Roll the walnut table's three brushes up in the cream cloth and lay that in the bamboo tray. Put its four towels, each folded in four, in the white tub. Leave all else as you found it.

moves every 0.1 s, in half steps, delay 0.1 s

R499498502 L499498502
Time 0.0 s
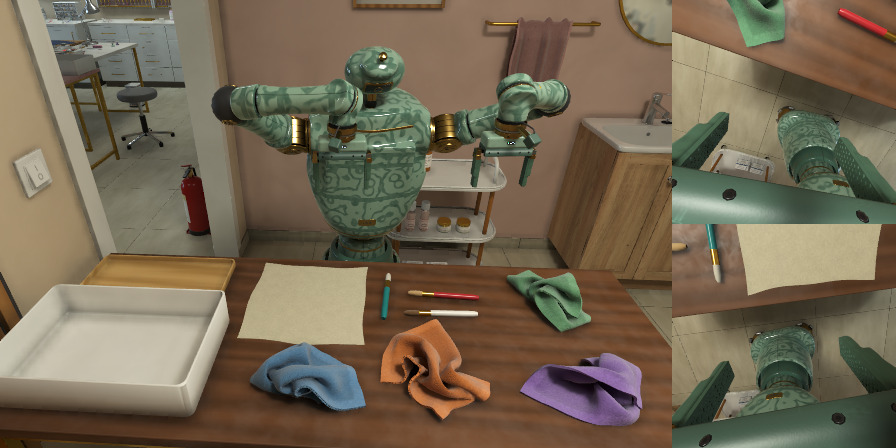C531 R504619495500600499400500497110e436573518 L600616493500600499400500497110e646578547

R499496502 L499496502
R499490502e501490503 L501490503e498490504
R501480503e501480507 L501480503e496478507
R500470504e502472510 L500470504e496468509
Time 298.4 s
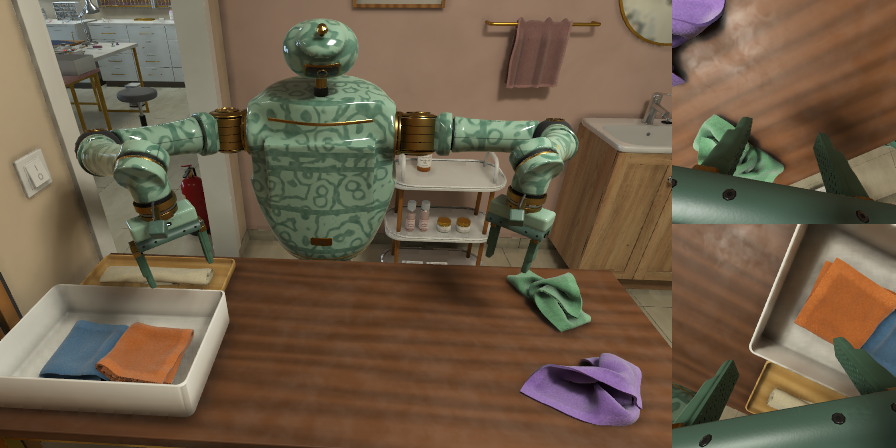C531 R428624416512599500420510441099e375585469 L590631434497600498423499564060e628588498

R526502502492474494500 L540504536504466496500
R525502503494476495500 L532510538501464498500
R527502504495474493500 L530512539501464498500
R527500504493474492500 L528514538500464500495
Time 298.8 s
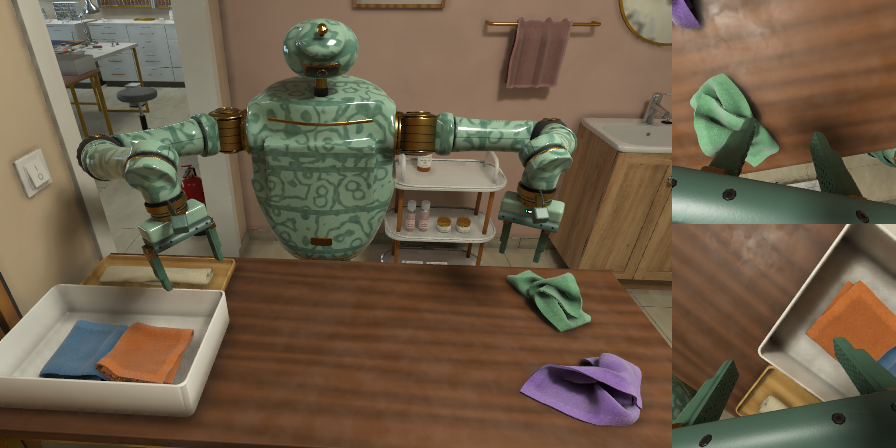C531 R434625417516599498433510426099e375588468 L598632441500600499409500542057e629591507

R527502504492476494500 L528514538500464500500e503522548
R527502504494476495500e504506496 L530514539500462500500e502526546
R527502504494474495500 L530514539502462501500
R527500504492474494500 L528512538500464500495
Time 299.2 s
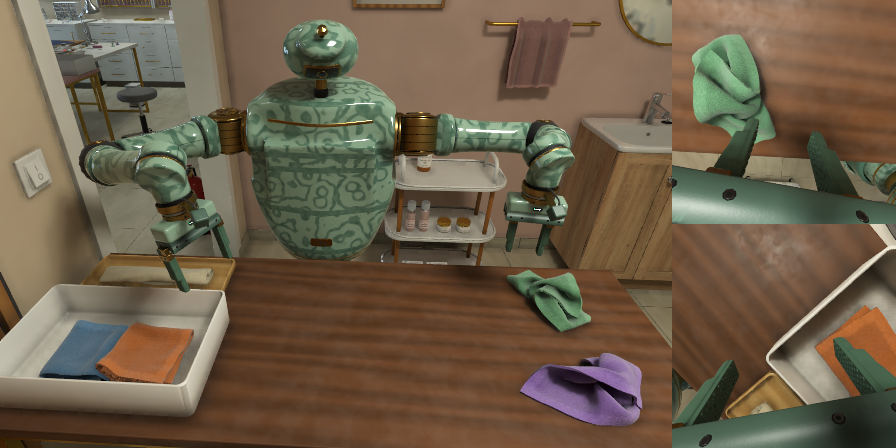C531 R440626418522598497449509414099e376590467 L604635450500600499401500515052e630596518

R525502503492474494500 L527514540501464498500
R526502502495474493500 L528514538501464498500
R527502504495476493500 L530514539502464501500
R527500504492476494500 L530514539500464500495
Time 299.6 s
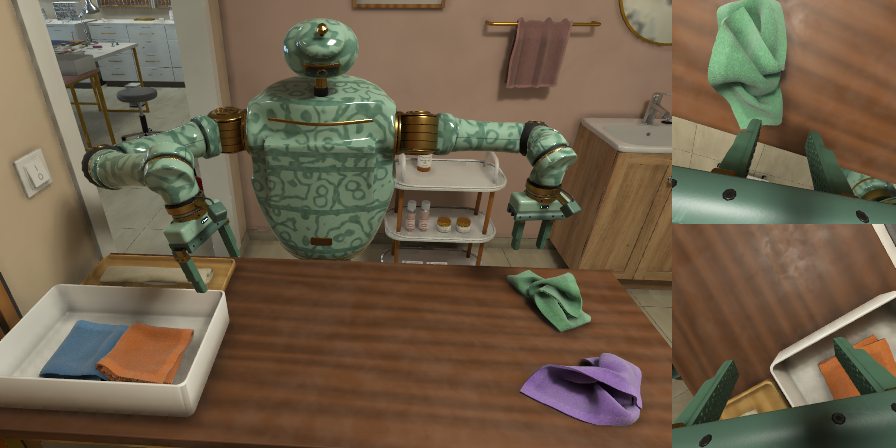C531 R446626418527596497467506406099e378593466 L610638458500600500401500488047e629599528

R526502506492474494500 L528512538500464500500e490518547
R527502504492474494500 L528512538500464500500
R527502504494474495500 L529514537500464500500
R525500503494476495500 L527514536501466498500
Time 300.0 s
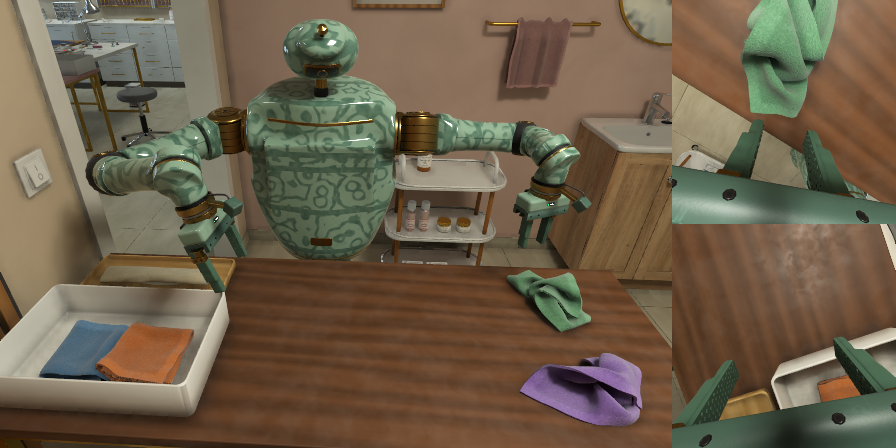C531 R451627419532595497486502401099e380596464 L616641466500600499408499462042e626602538

R514500503496486496500 L517508524501478498500
L505502509500492500497
R500500500 L500498500500500500497
hold
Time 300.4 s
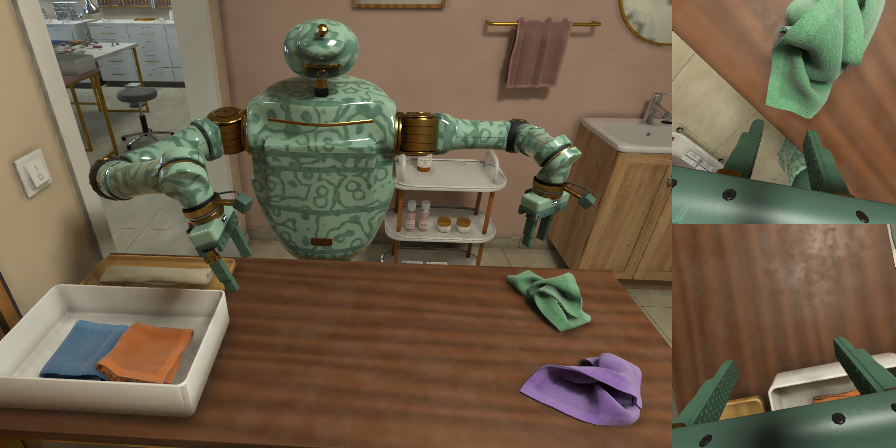C531 R454627420534594498495500400099e381597464 L619643470500600500414500450039e625602542

hold
L499500502
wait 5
L501500498
hold
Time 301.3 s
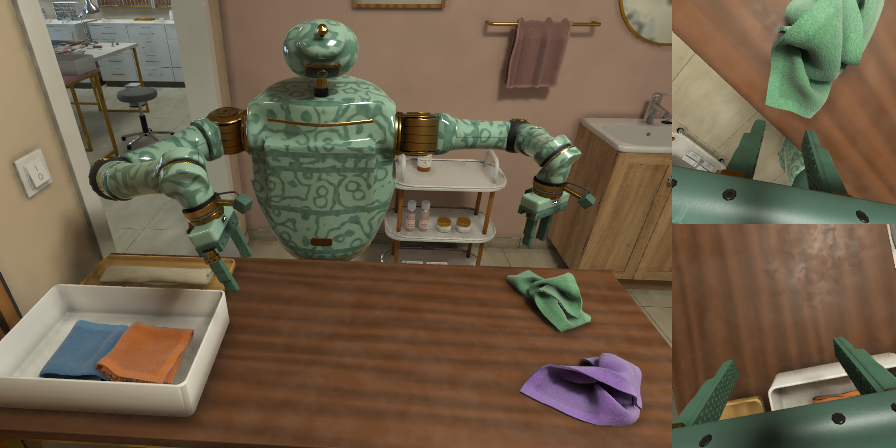C531 R454627420534594498495500400099e381597464 L619643470500600500413500450039e625602542

hold
hold
Re500498500 L504530500e497520501
L508562497e493536501
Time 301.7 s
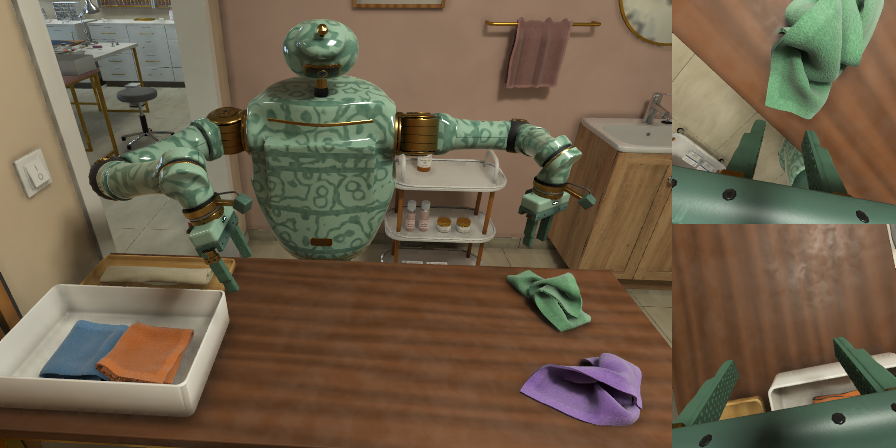C531 R454627420534594498495500400099e381597464 L620645470500600500413500450039e625603541

L512574495e493536501
L512570495e494528499
L505556498e495520502
R499498502 L500540500e496514500
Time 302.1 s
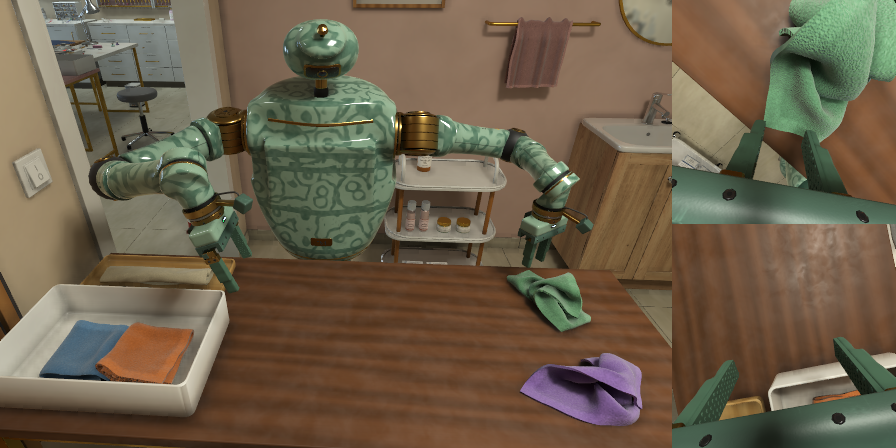C531 R454627420534594498495500400099e381597464 L622660469500600500413500450039e624609541

L499532502e495516502
L500530500
L499530502
L499526502
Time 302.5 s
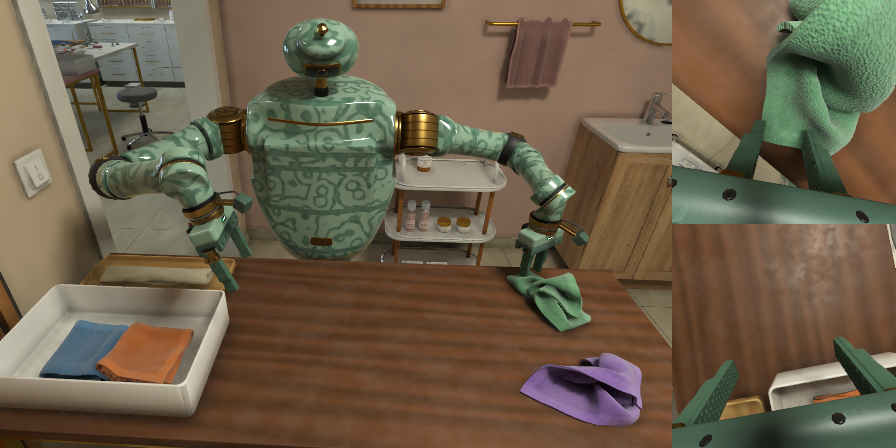C531 R454627420534594498495500400099e381597464 L622667469500600500413500450039e623612542

L499514502
hold
hold
hold
hold
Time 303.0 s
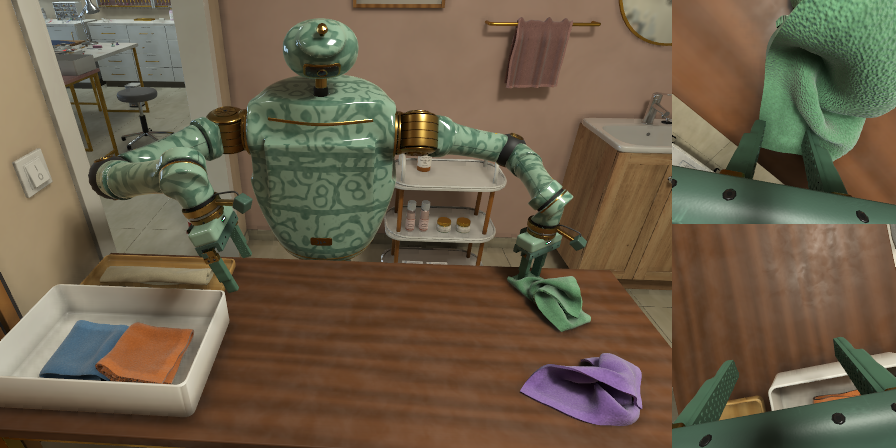C531 R454627420534594498495500400099e381597464 L622669469500600499413500450039e623612542

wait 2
L500502500502500501494
hold
L498502499500500500493
hold
L497502501500500500493
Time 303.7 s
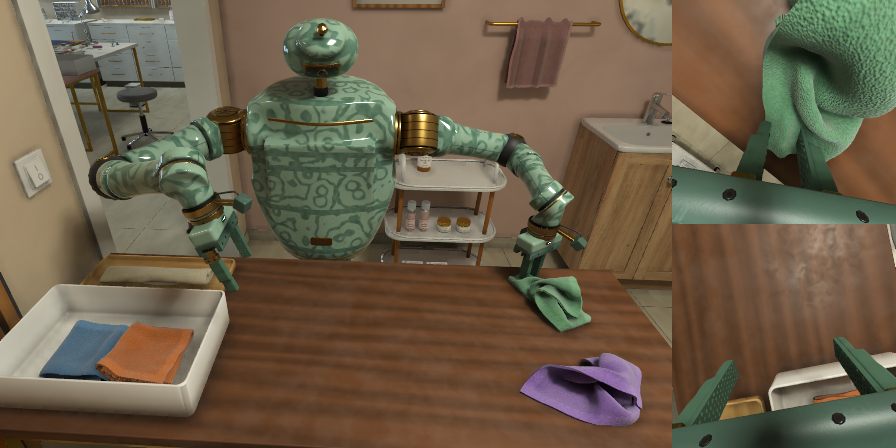C531 R454627420534594498495500400099e381597464 L622669469500600500413500451028e623612541

L496502500
L496502500500498500493
L496502498
L496502498500500500494
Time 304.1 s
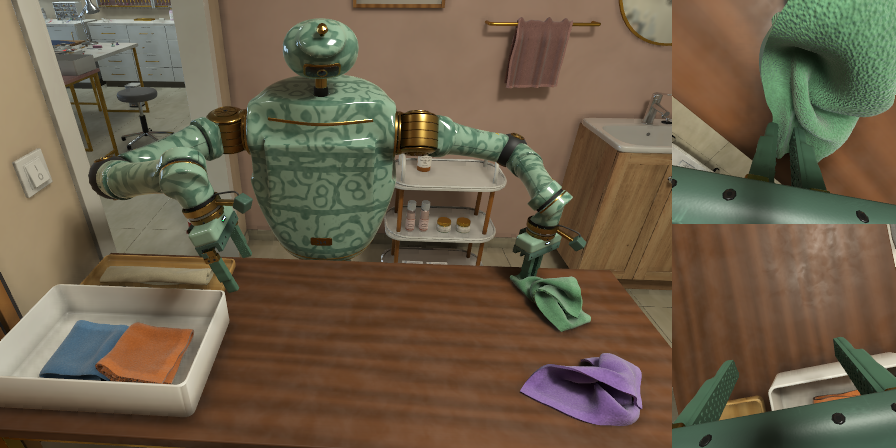C531 R454627420534594498495500400099e381597464 L621669468500600499414500450014e623612541

hold
L496502500502500501497
hold
hold
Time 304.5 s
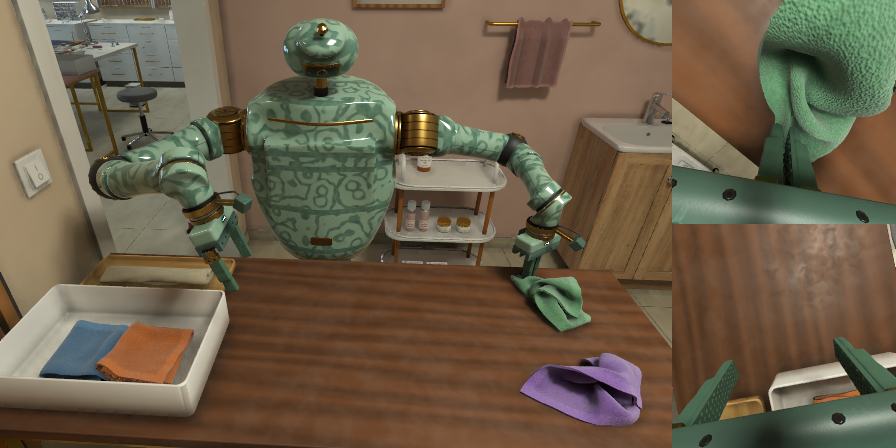C531 R454627420534594498495500400099e381597464 L620669468500600500413500450004e623611541

hold
L497502501500500500497
hold
hold
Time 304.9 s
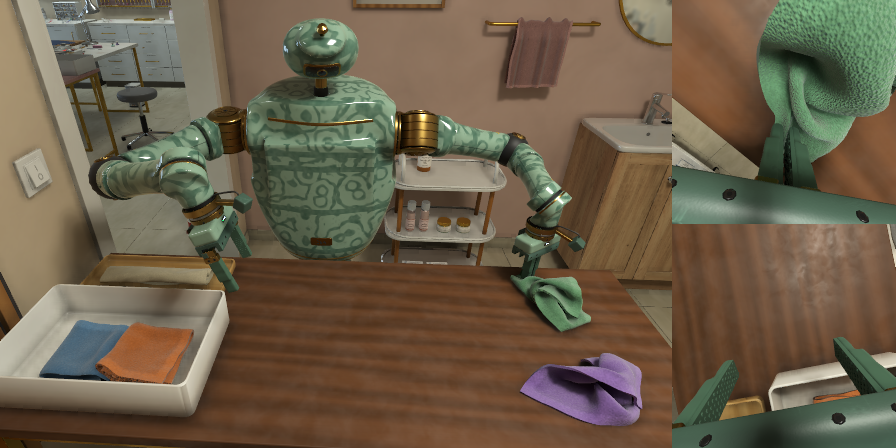C531 R454627420534594498495500400099e381597464 L620669468500600500413500450004e623611541

hold
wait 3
L497470492499506502500e504496488
L497438483499510502500e510482480
L498424477500512500500e514472471
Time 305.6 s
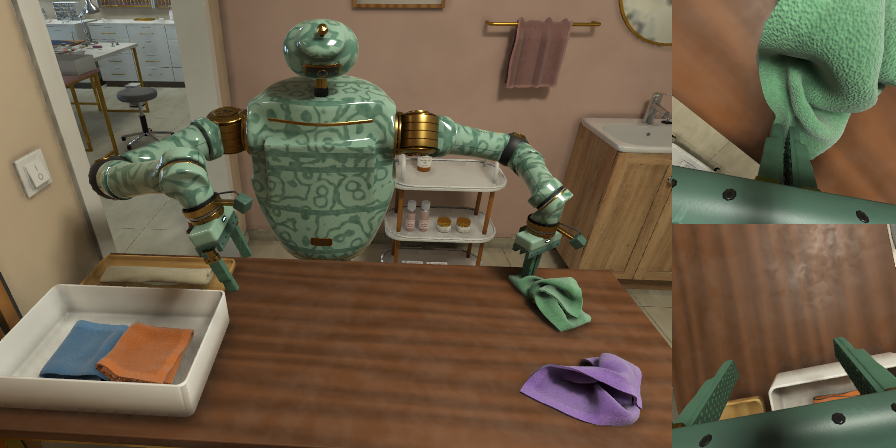C531 R454627420534594498495500400099e381597464 L620663466500600499412499453004e624610539

L495422475500514500500e515468465
L486420469498522499500e515468461
L477416460494532499500e513472455
L472414453491536500500e512474453
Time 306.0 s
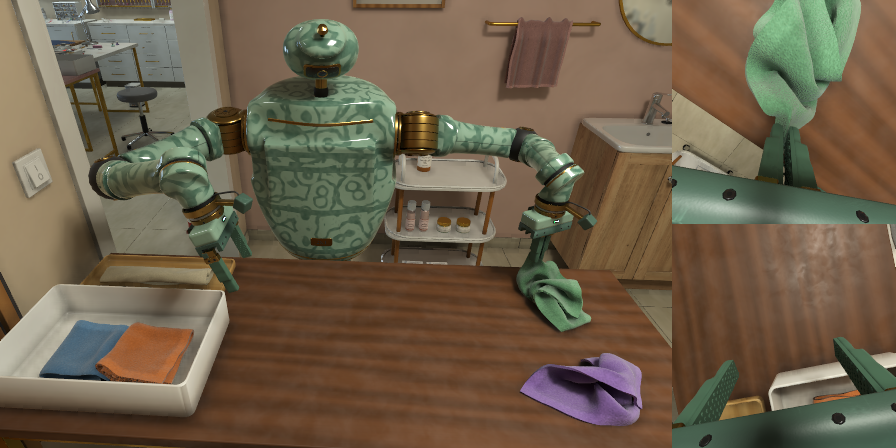C531 R454627420534594498495500400099e381597464 L617645459500600497405499468004e628604531

L472414453489536499500e511474452
L472416453490536497500e509470446
L469418454490536497500e507468445
L464432460492536498500
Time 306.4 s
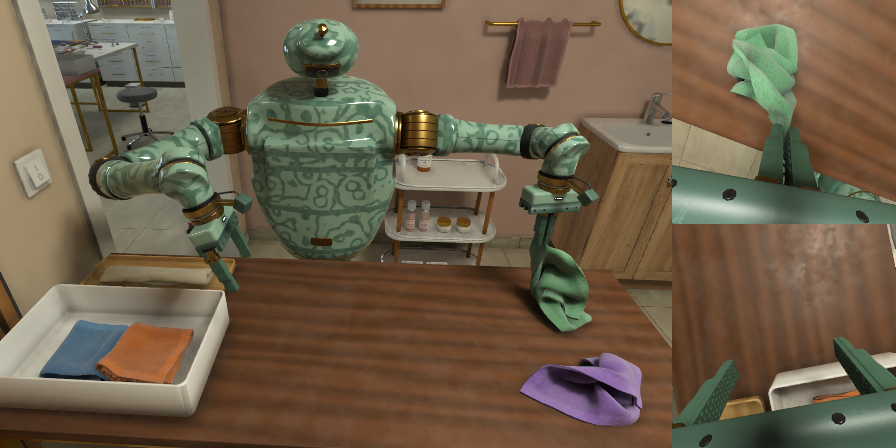C531 R454627420534594498495500400099e381597464 L611627449500600490400499494004e630597520

L456450467493536496500
L452458472492536494500
L452458472490534493500
L452458472491534496500
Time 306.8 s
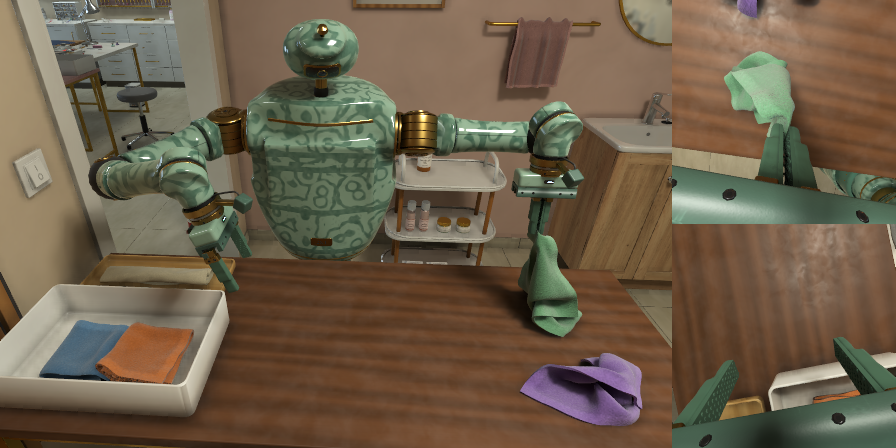C531 R454627420534594498495500400099e381597464 L602617442501599484402504519004e630592511

L452460472491536496500
L452458472492536494500
L452458472492534494500
L450458471492534494500
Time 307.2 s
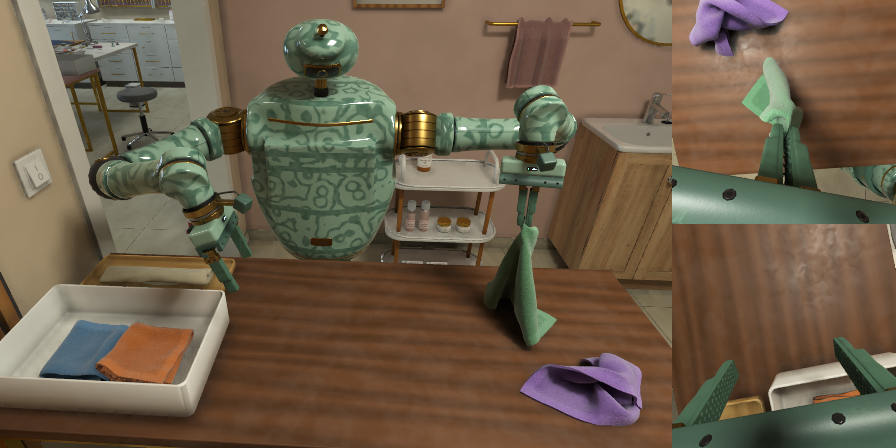C531 R454627420534594498495500400099e381597464 L591608435501598478410510543004e628585501

L452458472492534494500
L452458472491536496500
L449460473491536496500
L443468476493534492500e479464461
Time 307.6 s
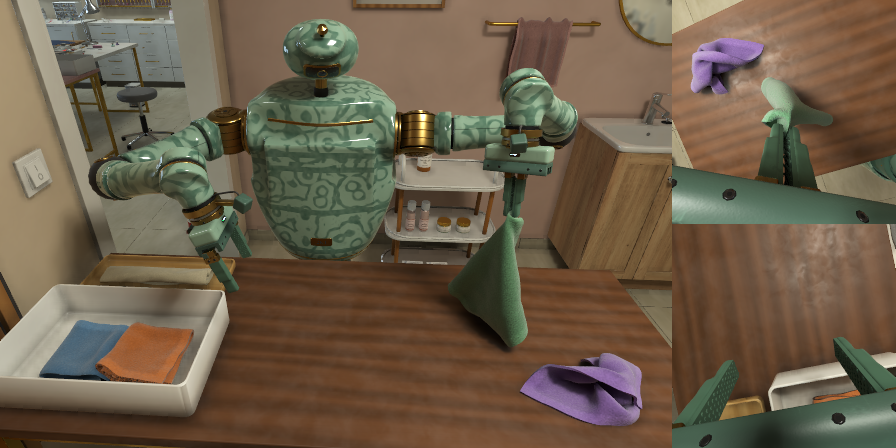C531 R454627420534594498495500400099e381597464 L581600429499596473425517564004e625579492

L436474480494532490500
L434476481494532490500
L433480482494532490500
L433480482494532490500
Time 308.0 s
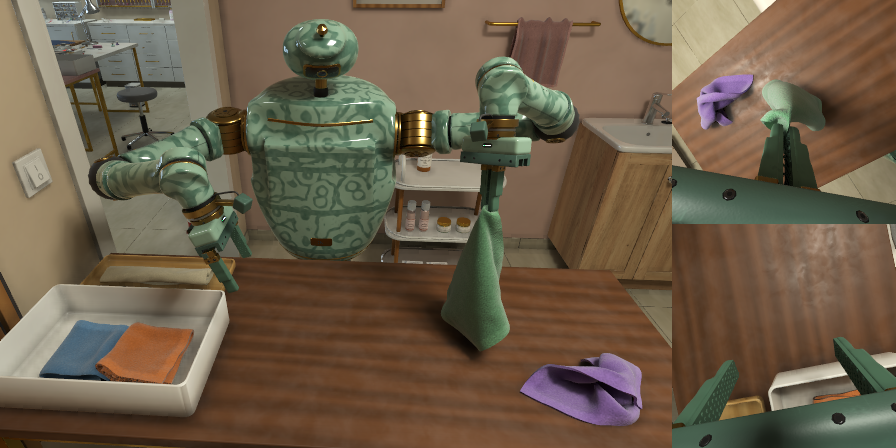C531 R454627420534594498495500400099e381597464 L567595424499595469444525579004e619572482

L433478482494532490500
L432478480492532489500
L431478482493532488500
L431478482495532488500
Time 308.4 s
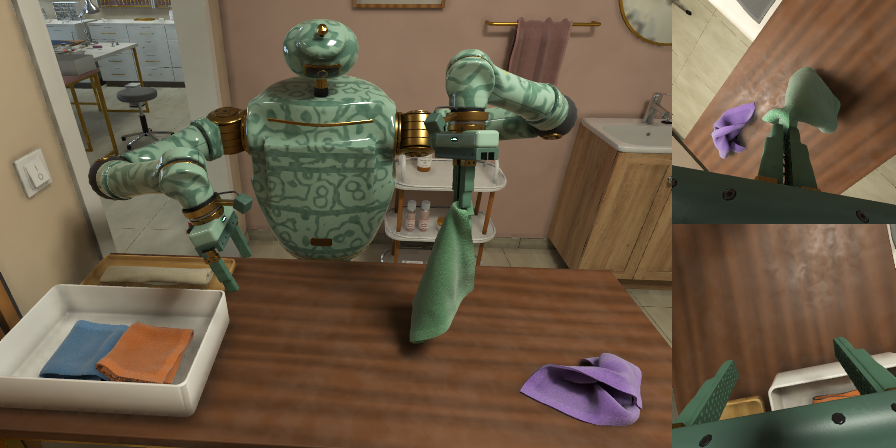C531 R454627420534594498495500400099e381597464 L552590420500594465466533588004e611566472

L433478482494532490500
L433480482494532490500
L433478482494532490500
L431478482494532490500
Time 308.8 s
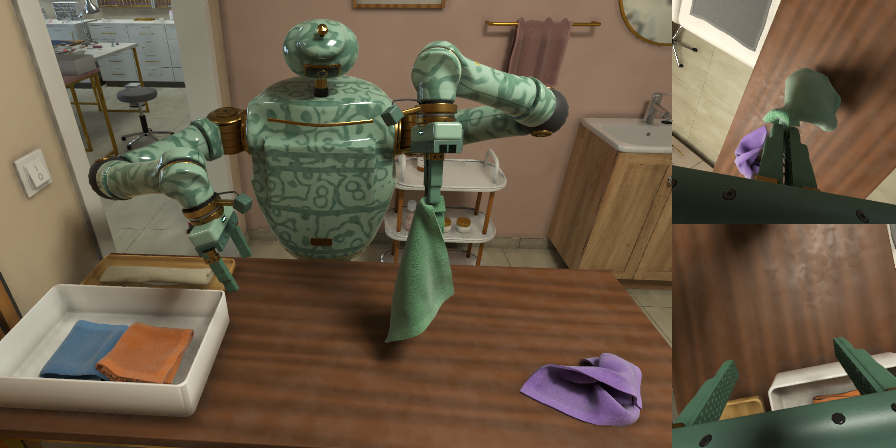C531 R454627420534594498495500400099e381597464 L538586415499593462490538592004e600561463

L436480482494530490500
L461488489495518493500
L487494498496508498500
hold
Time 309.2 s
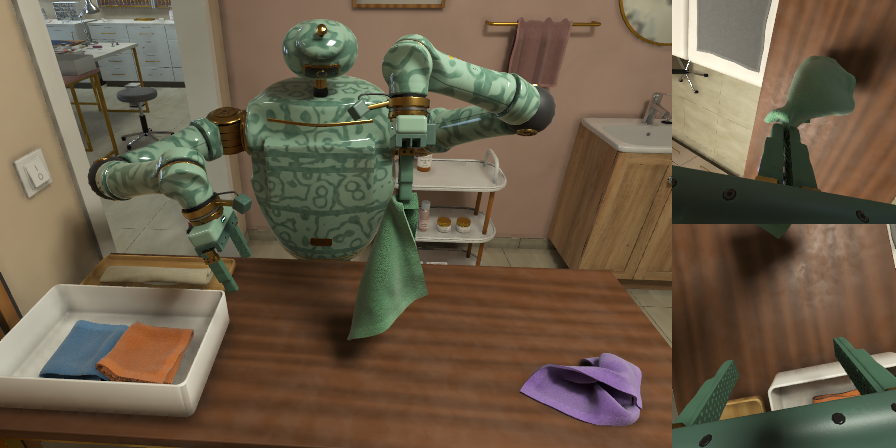C531 R454627420534594498495500400099e381597464 L528583412498591459505541591004e593560458

hold
L500500500
hold
hold
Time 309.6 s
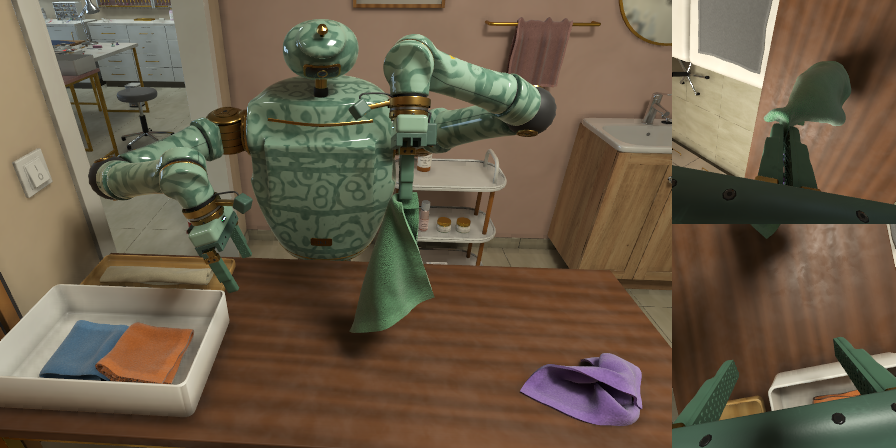C531 R454627420534594498495500400099e381597464 L529583412498591459505541591004e593560458

hold
hold
hold
hold
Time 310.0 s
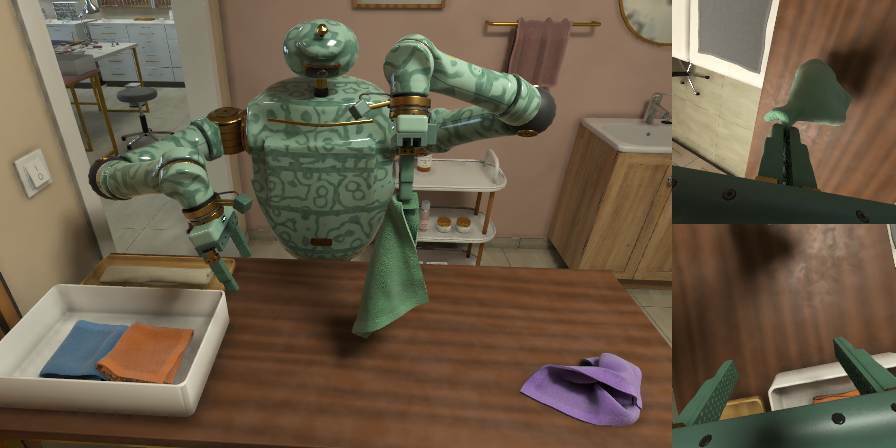C531 R454627420534594498495500400099e381597464 L529583412498591459505541591004e593560458

hold
hold
hold
hold
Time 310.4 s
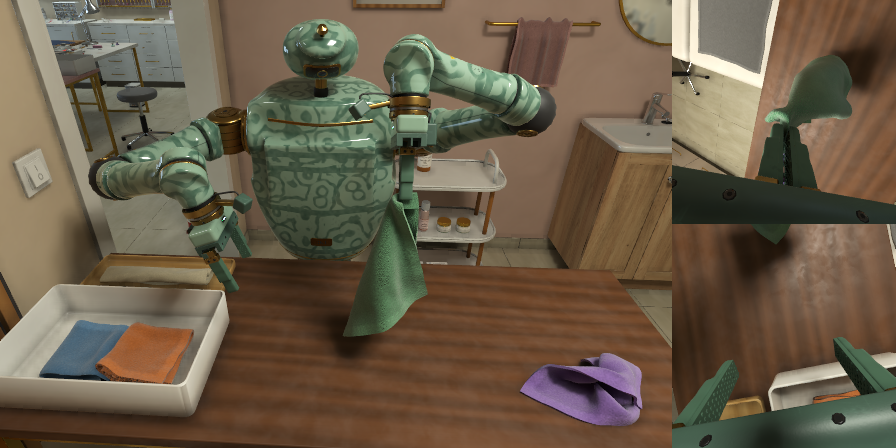C531 R454627420534594498495500400099e381597464 L529583412498591459505541591004e593560458

hold
hold
hold
hold
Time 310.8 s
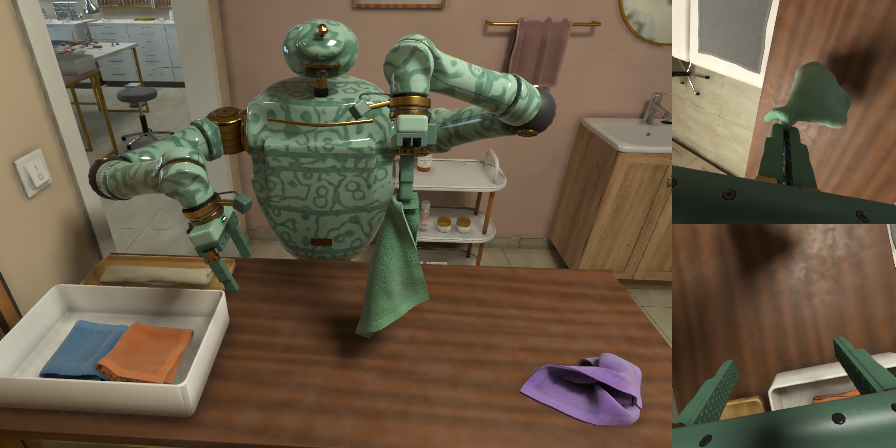C531 R454627420534594498495500400099e381597464 L529583412498591459505541591004e593560458

hold
hold
hold
hold
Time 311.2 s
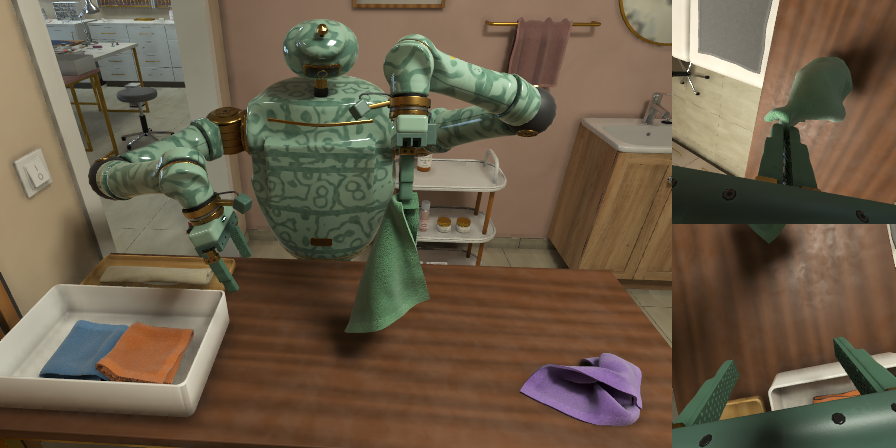C531 R454627420534594498495500400099e381597464 L529583412498591459505541591004e593560458

hold
hold
hold
hold
